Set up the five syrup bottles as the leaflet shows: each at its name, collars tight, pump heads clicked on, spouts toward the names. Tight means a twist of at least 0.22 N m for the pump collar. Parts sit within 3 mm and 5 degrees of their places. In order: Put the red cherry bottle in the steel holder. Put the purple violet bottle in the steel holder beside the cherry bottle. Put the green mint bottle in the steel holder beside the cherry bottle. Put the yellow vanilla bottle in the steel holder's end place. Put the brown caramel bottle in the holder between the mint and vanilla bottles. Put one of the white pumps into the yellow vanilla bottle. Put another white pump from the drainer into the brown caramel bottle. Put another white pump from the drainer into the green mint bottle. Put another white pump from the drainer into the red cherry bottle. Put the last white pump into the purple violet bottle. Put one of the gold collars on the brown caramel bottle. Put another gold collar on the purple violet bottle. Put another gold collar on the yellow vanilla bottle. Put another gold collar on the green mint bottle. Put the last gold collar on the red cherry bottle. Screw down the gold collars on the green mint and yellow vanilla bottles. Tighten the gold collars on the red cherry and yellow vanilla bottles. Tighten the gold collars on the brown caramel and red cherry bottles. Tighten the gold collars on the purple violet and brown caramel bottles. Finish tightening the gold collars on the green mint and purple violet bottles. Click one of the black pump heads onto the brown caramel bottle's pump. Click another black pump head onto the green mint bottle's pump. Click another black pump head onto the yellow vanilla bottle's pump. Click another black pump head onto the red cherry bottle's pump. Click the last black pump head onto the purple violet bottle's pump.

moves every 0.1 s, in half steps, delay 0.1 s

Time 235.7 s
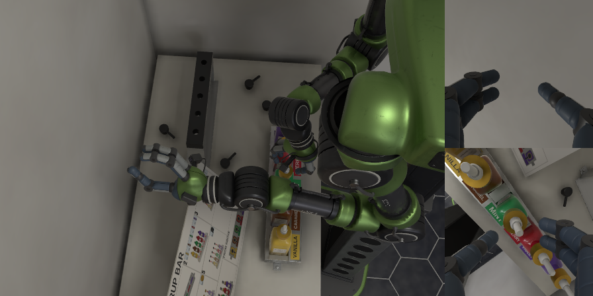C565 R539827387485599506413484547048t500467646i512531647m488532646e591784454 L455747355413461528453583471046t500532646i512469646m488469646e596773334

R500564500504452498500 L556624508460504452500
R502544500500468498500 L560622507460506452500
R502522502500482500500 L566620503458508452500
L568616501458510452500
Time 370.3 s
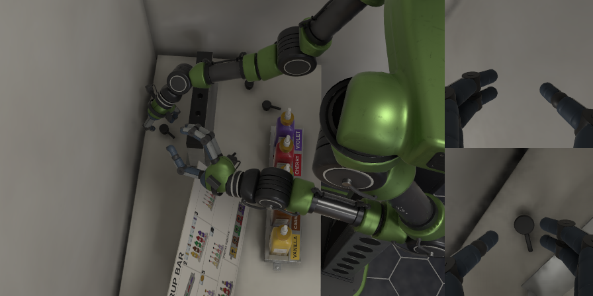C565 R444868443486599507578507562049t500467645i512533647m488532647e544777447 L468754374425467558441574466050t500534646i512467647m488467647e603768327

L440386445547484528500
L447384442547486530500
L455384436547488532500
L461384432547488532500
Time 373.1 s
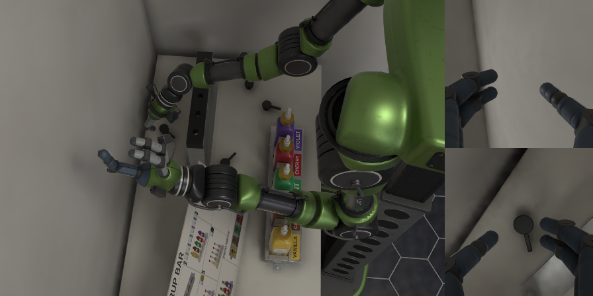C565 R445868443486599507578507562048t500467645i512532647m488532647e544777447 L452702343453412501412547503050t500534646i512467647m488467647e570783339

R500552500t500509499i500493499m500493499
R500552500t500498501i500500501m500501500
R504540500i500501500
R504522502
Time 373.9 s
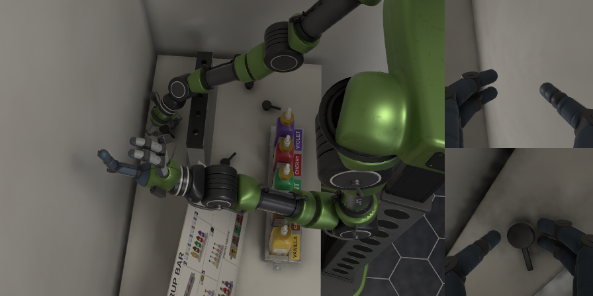C565 R445879443486599507579507561043t500469646i512529646m488529646e535772447 L452702343453412501412547503050t500534646i512467647m488467647e570783339

hold
Rt500505500i500496500m500496500
hold
Rt500505500i500496500m500496500
Rt500505500i500496500m500496500
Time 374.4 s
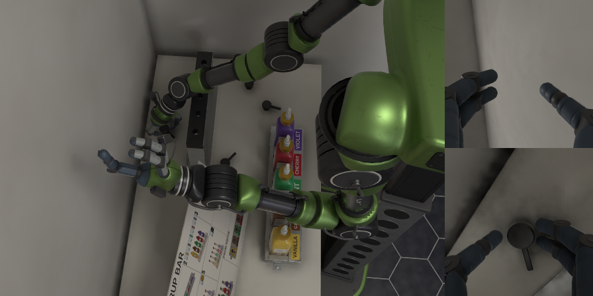C565 R445879443486599507579507561036t500474646i512526646m488526646e535772447 L452702343453412501412547503050t500534646i512467647m488467647e570783339

Rt500505500i500496500m500496500
Rt500505500i500496500m500496500
Rt500505500i500496500m500496500
Rt500501500i500499500m500496500
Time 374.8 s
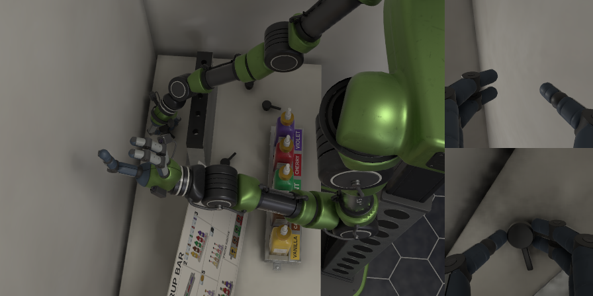C565 R445879443486599507579507561026t500479646i512522647m488522647e535772447 L452702343453412501412547503050t500534646i512467647m488467647e570783339

Rt500510496i500494498m500494498
Rt500519491i500486495m500487495
Rt500526487i500480492m500480492
hold
R502492498t500523489i500479492
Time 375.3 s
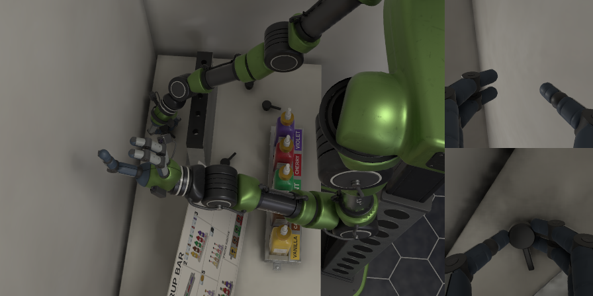C565 R445879443486599507579507561022t500482644i512522646m488521646e535772447 L452702343453412501412547503050t500534646i512467647m488467647e570783339

R502482498t500522490m500479492
R502460496
R504432494500500502500
R507406486
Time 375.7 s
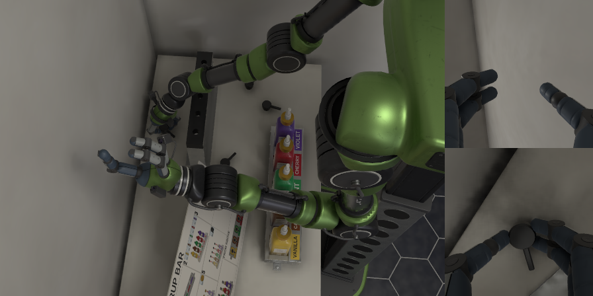C565 R444875443486599507579507561022t500482644i512522646m488521646e541775447 L452702343453412501412547503050t500534646i512467647m488467647e570783339

R511386476
R513376467
R516374461
R520376455
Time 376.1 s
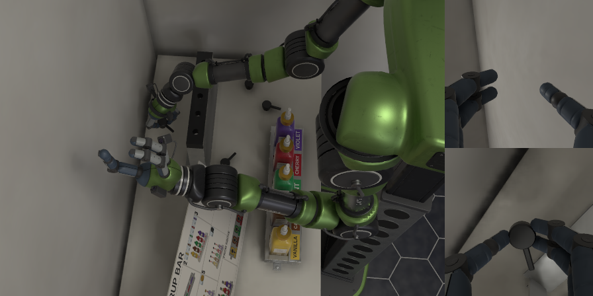C565 R446857439485599507579508561022t500482644i512522646m488521646e553780445 L452702343453412501412547503050t500534646i512467647m488467647e570783339

R526378453500498498500
R540382454500494498500
R556388458500490500500
R576398463500484500500
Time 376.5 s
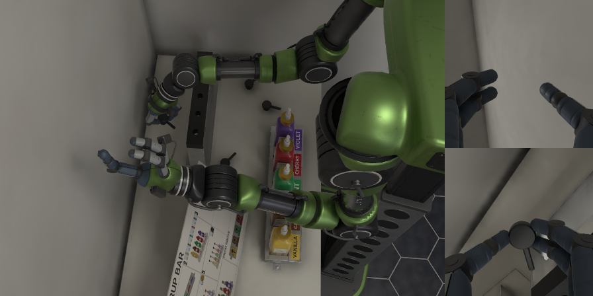C565 R450836431485599507578507562022t500482644i512522646m488521646e560782444 L452702343453412501412547503050t500534646i512467647m488467647e570783339

R593412468500480500500
R609426473500476498500
R617440479500472498500
R621446479500468498500
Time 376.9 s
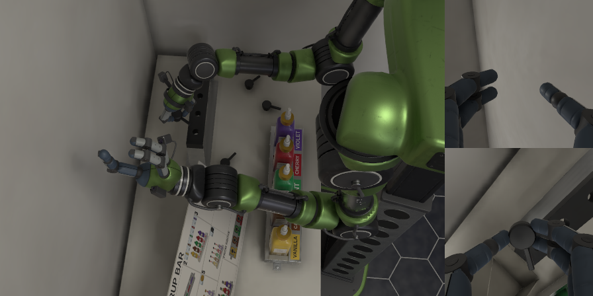C565 R466822426484599505570507571022t500482644i512522646m488521646e573785444 L452702343453412501412547503050t500534646i512467647m488467647e570783339

R623450477500464498500
R617450471498462498500t500521491
R606450465498462498500
R588460464500466498500
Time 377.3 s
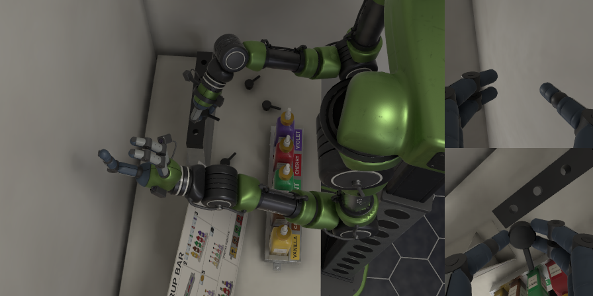C565 R486813422484599502555507583022t500482644i512522646m488521646e587785446 L452702343453412502412547503050t500534646i512467647m488467647e570783339

R568482467500474498500
R547504474500482498500
R529522485
R514522493500494500500
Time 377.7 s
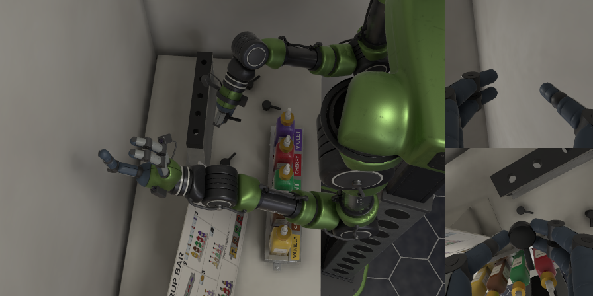C565 R497810417484599500542507590022t500482644i512522646m488521646e593784447 L452702343453412501412547503050t500534646i512467647m488467647e570783339

R506518496
R502508498498498500500
hold
hold
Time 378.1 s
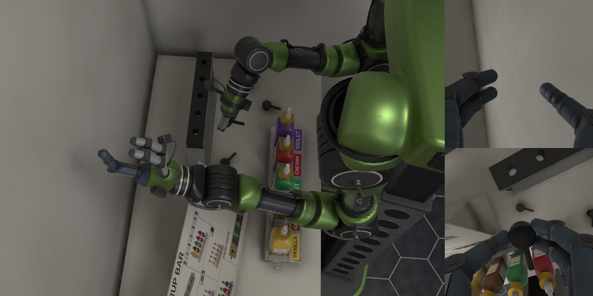C565 R497813416484599500541507591022t500482644i512522646m488521646e594784448 L452702343453412502412547503050t500534646i512467647m488467647e570783339

hold
hold
B494505500
B485515500
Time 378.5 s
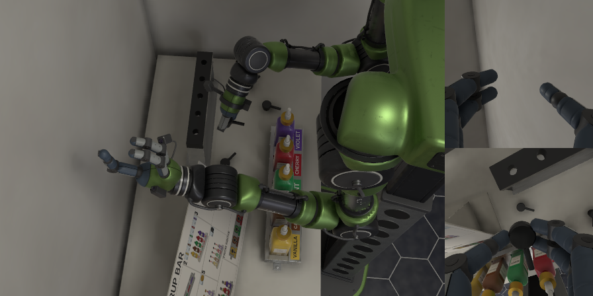C565 R497813416485599499541507591022t500482644i512522646m488521646e595784447 L452702343453412502412547503050t500534646i512467647m488467647e571783338

B474526500
B465535500
Rt500520492i500478491m500478491 B458541500
B456544500
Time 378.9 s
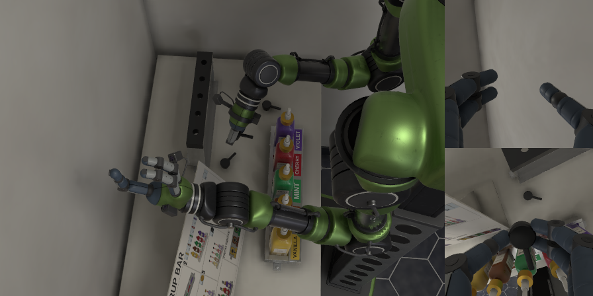C565 R507813400484599499541507591022t500482644i512522646m488521646e604784431 L461702327453412501412547503050t500534646i512467647m488467647e580783322

B456543500
B460540500
B466533500
R498500510500500500500 B476524500
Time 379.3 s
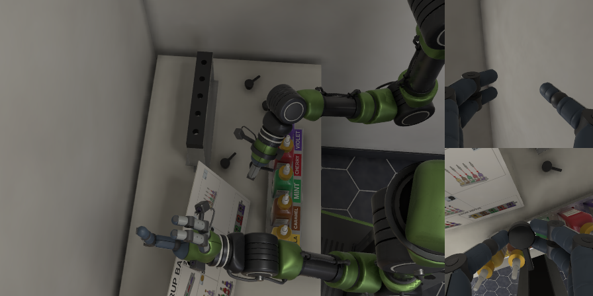C565 R518813377484599500540507591022t500481644i512521646m488521646e615784410 L473702304453412501412547503050t500534646i512467647m488467647e590783302

B486513500
hold
hold
hold
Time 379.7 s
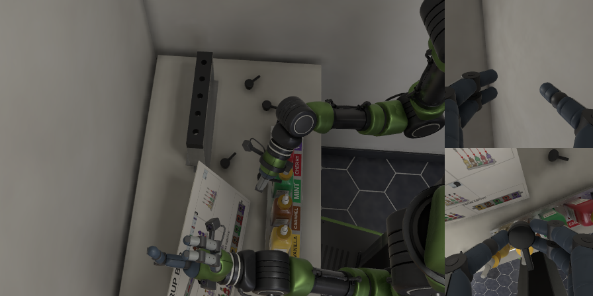C565 R521812374484599500541507591022t500481644i512521646m488521646e617784406 L475702301453412502412547503050t500534646i512467647m488467647e593783297

hold
hold
hold
hold
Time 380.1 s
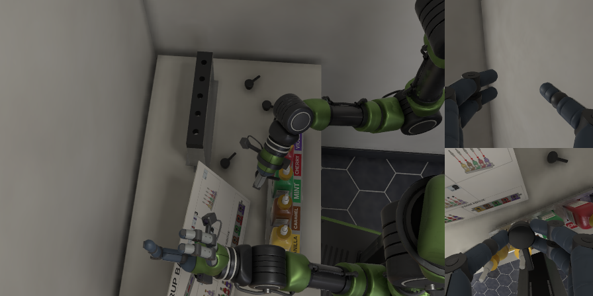C565 R520813375484599500540507591022t500481644i512521646m488521646e617784406 L475702302453412502412547503050t500534646i512467647m488467647e593783298

hold
hold
hold
R508490498500498500500
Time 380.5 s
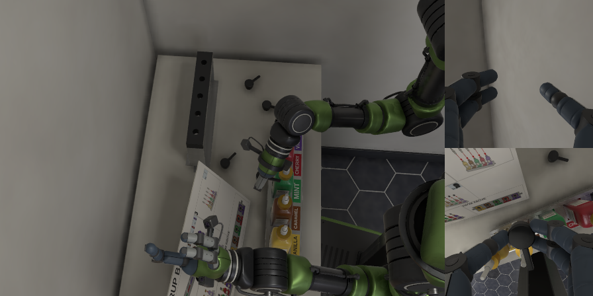C565 R520813374484599500540507591022t500481644i512521646m488521646e617784406 L475702301453412502412547503050t500534646i512467647m488467647e593783297

R518480491500494500500
R545478476498484500500
R570486461498474502500
R586504456498472500500
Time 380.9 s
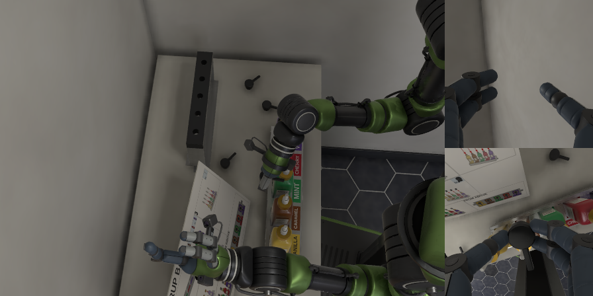C565 R526810371484599498534507594022t500481644i512521646m488521646e620784407 L474702301453412501412547503050t500534646i512467647m488467647e593783297

R582520460500476500500
R559532473
R535536485500492498500
R514528495
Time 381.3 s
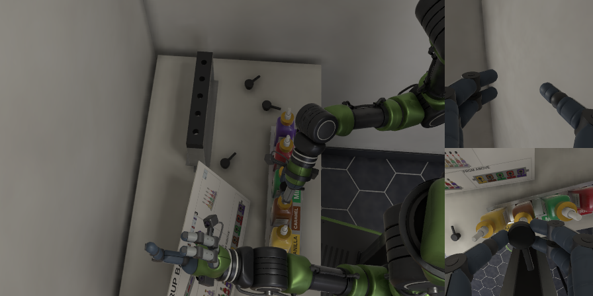C565 R537814366485599497523507597022t500481644i512521646m488521646e628782412 L475702301453412502412547503050t500534646i512467647m488467647e593783297

hold
R502504498
hold
hold
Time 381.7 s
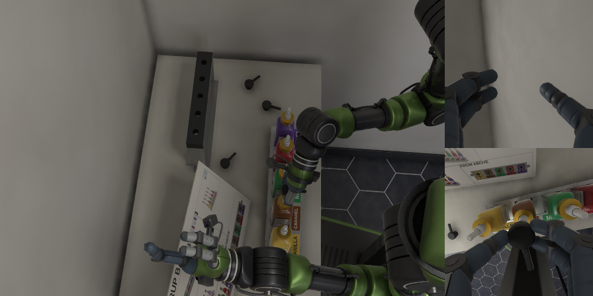C565 R537816365485599496523507597022t500481644i512521646m488521646e629782412 L475702301453412501412547503050t500534646i512467647m488467647e593783297

hold
R502502498504502498500
R502508496508506494500
R502514496
R500518498506504496500
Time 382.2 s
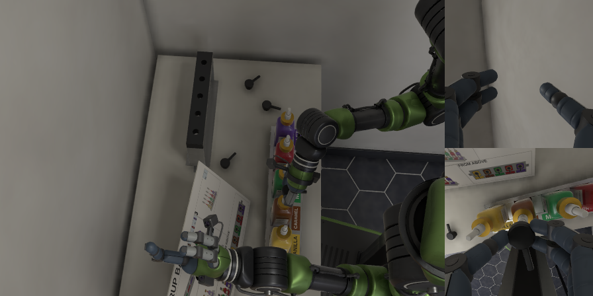C565 R537817365487599499525504597022t500481644i512521646m488521646e627782412 L475702301453412502412547503050t500534646i512467647m488467647e593783297

R500520498
R502522500
R502522500
R502522500
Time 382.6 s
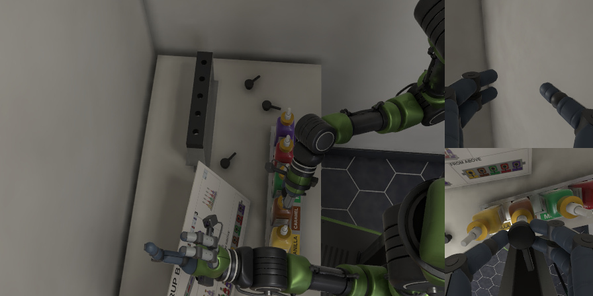C565 R537820365488599501526502597022t500481644i512521645m488520646e627782413 L475702301453412501412547503050t500534646i512467647m488467647e593783297

R502524500
R502524500
R502522500
hold
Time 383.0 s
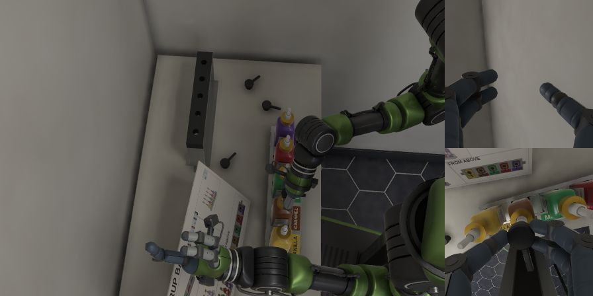C565 R537823365488599501526502597022t500481644i512520645m488520645e627782413 L475702301453412502412547503050t500534646i512467647m488467647e593783297

R502508502
R502502502
R502496500
R502492500
hold
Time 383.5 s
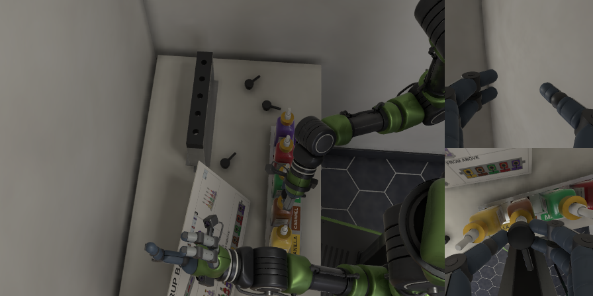C565 R537822365488599501526502597022t500481645i512520645m488520645e628782413 L475702301453412501412547503050t500534646i512467647m488467647e593783297

Rt500522491i500481493m500480492
hold
R502494500
hold
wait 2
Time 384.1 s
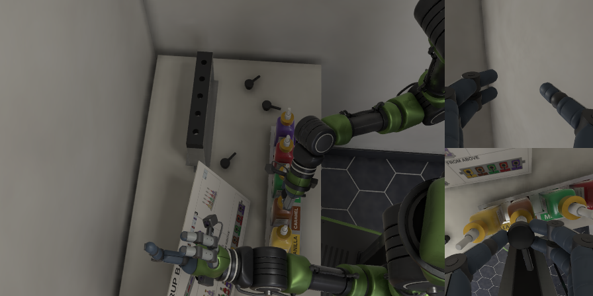C565 R537822365488599501526502597022t500481645i512520645m488520645e628782413 L475702301453412502412547503050t500534646i512467647m488467647e593783297

Rt500512497i500490497m500489497
Rt500501500i500499500m500499500
Rt500499500i500501500m500501500
Rt500498499i500502499m500502499
Rt500497499i500503499m500503499
Rt500493500i500505500m500505500
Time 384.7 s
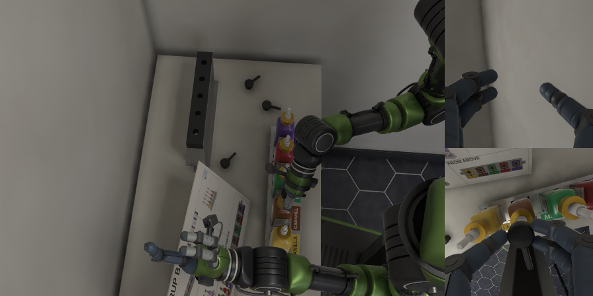C565 R537822365488599501526502597028t500478645i512523646m488523646e627782413 L475702301453412502412547503050t500534646i512467647m488467647e593783297

Ri500505501m500506501
Ri500503501m500503501
R502494500
R502482500
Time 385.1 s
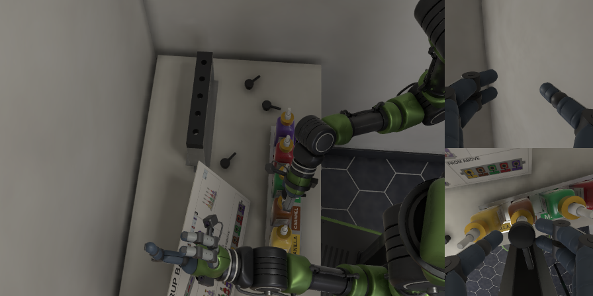C565 R537821365488599501526502597039t500472645i512528646m488528646e627782413 L475702301453412501412547503050t500534646i512467647m488467647e593783297

R502462506t500499500
R501442520502500500500
R500436546508504496500
R497444578514510495500
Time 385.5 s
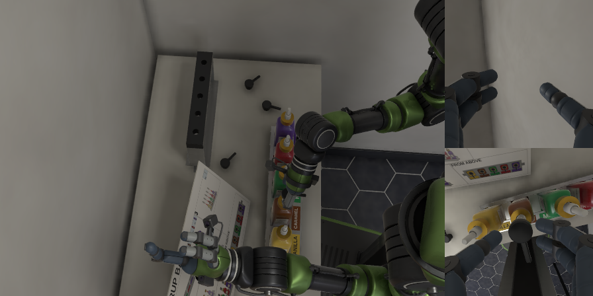C565 R537815367488599501526502597040t500471645i512528646m488528646e626782411 L475702301453412502412547503050t500534646i512467647m488467647e593783297

R495462606522516491500
R495480624531518487500
R492496632537520484500
R492508636541520482500
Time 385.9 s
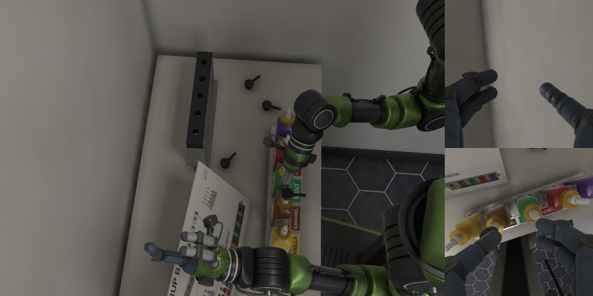C565 R536809384494599514533488594040t500471645i512528646m488528646e624783407 L475702301453412502412547503050t500534646i512467647m488467647e593783297

R490518636541518482500
R488528634539516484500
R486536632535514485500
R486544630529512487500
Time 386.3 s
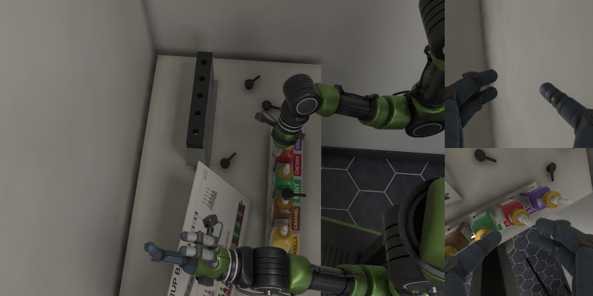C565 R534812407506593535540465585040t500471645i512528646m488528646e618784404 L475702301453412502412547503050t500534646i512467647m488467647e593783297

R490548630521510489500
R490552630510508490500
R492554630498506494500
R494556630488506497500
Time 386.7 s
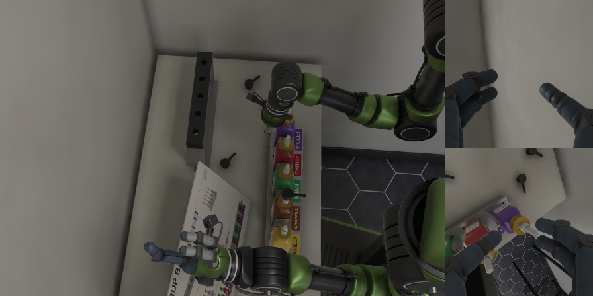C565 R532820429514589544542454578040t500471645i512528646m488528646e613785402 L475702301453412502412547503050t500534646i512467647m488467647e593783297

R496560628480506503500
R497568624474506509500
R499582614467504515500
R500598598465500516500
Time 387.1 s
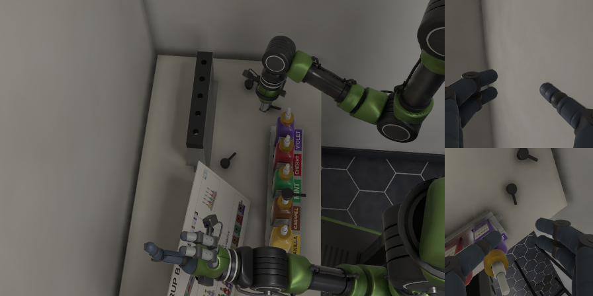C565 R531830450514594532546465582040t500471645i512528646m488528646e604785404 L474702301453412502412547503050t500534646i512467647m488467647e593783297

R501612578465496516500
R501622558469494515500
R502624540473492513500
R503620524482490509500
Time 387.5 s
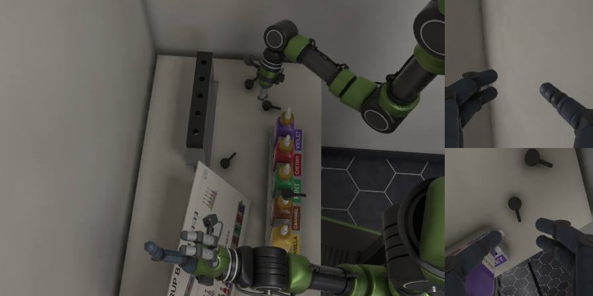C565 R531850463506599512546487588040t500471645i512528646m488528646e597784412 L475702302453412502412547503050t500534646i512467647m488467647e593783297

R501600512488490505500
R502574504
R502544500498496502500
hold
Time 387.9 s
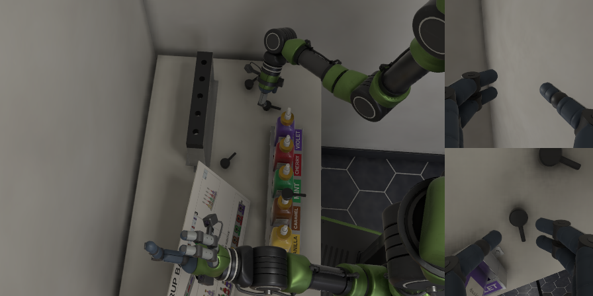C565 R531866465502600505542495590040t500471645i512528646m488528646e592783418 L475702302453412502412547503050t500534646i512467647m488467647e593783297

hold
hold
hold
hold
hold
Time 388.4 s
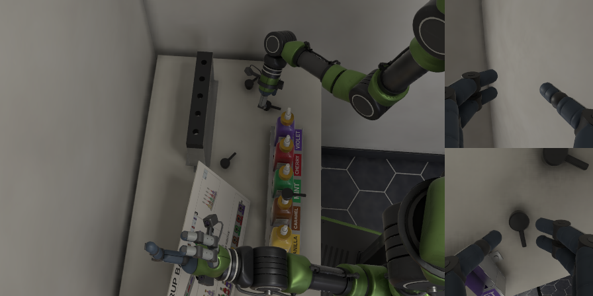C565 R531868465502600505542495591040t500471645i512528646m488528646e592783418 L475702302453412502412547503050t500534646i512467647m488467647e593783297

hold
R502500498
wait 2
R500508498
R500520498
R500540498
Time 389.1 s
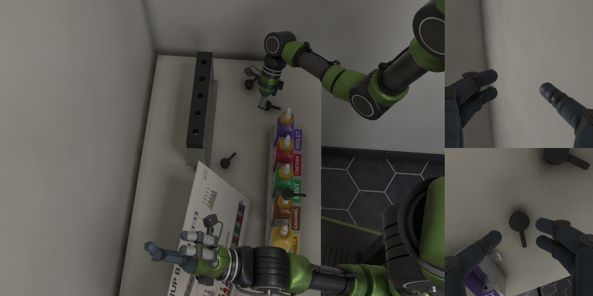C565 R531869465502600505542495591040t500471645i512528646m488528646e592783418 L475702302453412502412547503050t500534646i512467647m488467647e593783297

R500554498500502500500
R502552498
R502542498
R502522500
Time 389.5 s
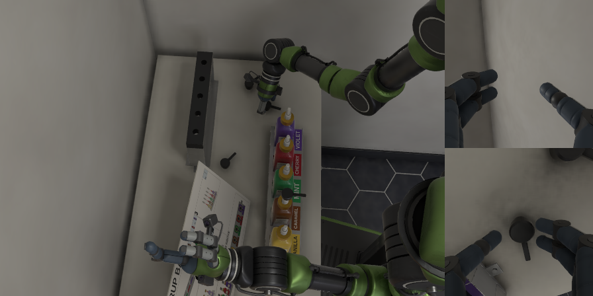C565 R531878465502600504543495590040t500471645i512528646m488528646e589782421 L475702302453412502412547503050t500534646i512467647m488467647e593783297

hold
R502502498
hold
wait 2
Rt500505500i500496500m500495500
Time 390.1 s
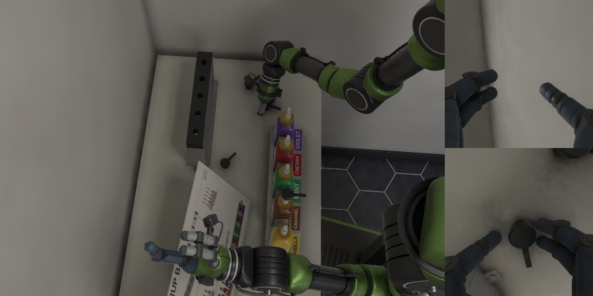C565 R531879465502600505543495590040t500471645i512528646m488528646e589782422 L475702302453412502412547503050t500534646i512467647m488467647e593783297

hold
Ri500496500m500495500
Rt500504500i500496500m500495500
Rt500504500i500496500m500495500
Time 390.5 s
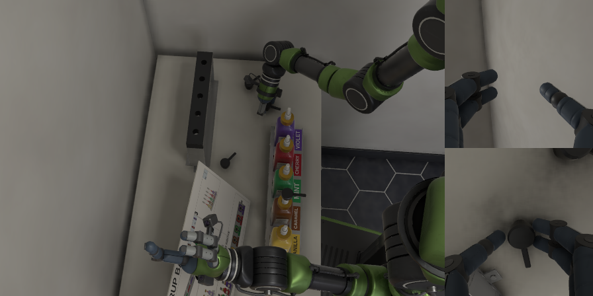C565 R531879465502600505543495590029t500476645i512523646m488522646e589782422 L475702302453412502412547503050t500534646i512467647m488467647e593783297

Rt500504500i500496500m500495500
Rt500499500i500496500m500500501
Rt500505498i500497499m500496499
Rt500516494i500490496m500488495
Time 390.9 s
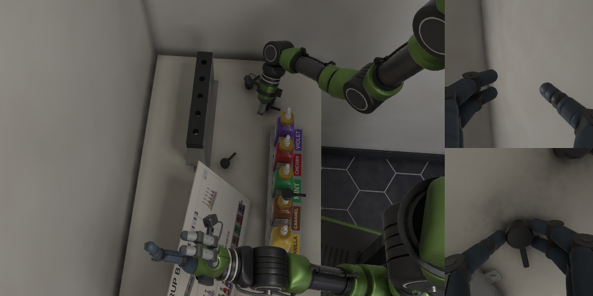C565 R531879465502600505543495590026t500477645i512521647m488520647e589782422 L475702302453412502412547503050t500534646i512467647m488467647e593783297

Rt500523490i500484494m500482493
R502492500t500518493i500487496m500486495
R500480500i500487496m500486495
R502454498i500486496m500485495
